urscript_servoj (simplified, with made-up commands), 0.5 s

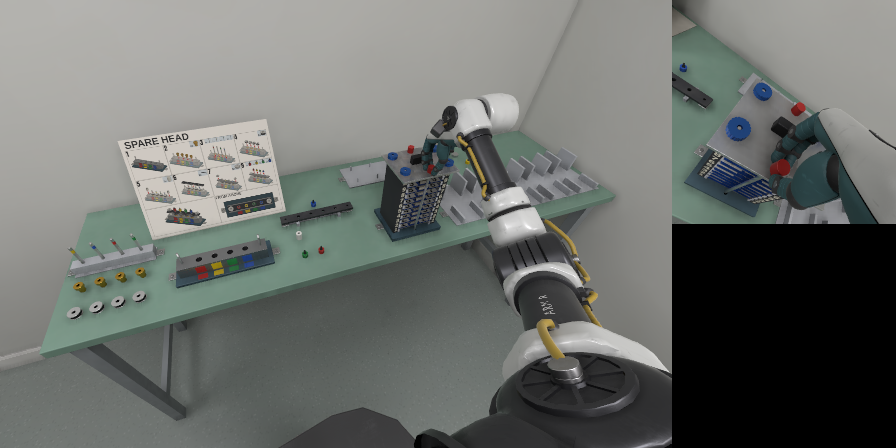R joints 36 48 73 45 -76 -3, 536 -577 245, 2 3 -100, 99 -17 2, 11, tips 14 33 124, 23 59 125, 6 59 125, -10 43 56, -22 42 51. Torso joints 413. Base. Head -28 45. Camera 67 -45 713, 62 -33 -71, -47 -88 0
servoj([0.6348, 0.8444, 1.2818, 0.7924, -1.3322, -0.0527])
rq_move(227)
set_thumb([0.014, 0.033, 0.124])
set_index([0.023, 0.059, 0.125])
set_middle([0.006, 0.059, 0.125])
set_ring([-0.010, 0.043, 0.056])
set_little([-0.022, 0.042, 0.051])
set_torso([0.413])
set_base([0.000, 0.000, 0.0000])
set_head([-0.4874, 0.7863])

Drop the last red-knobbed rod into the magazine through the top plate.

servoj([0.6248, 0.8440, 1.2791, 0.7945, -1.3200, -0.0543])
rq_move(255)
set_thumb([0.015, 0.042, 0.122])
set_index([0.023, 0.053, 0.123])
set_middle([0.006, 0.055, 0.123])
set_ring([-0.010, 0.044, 0.056])
set_little([-0.021, 0.042, 0.051])
set_base([0.000, 0.000, -0.0002])
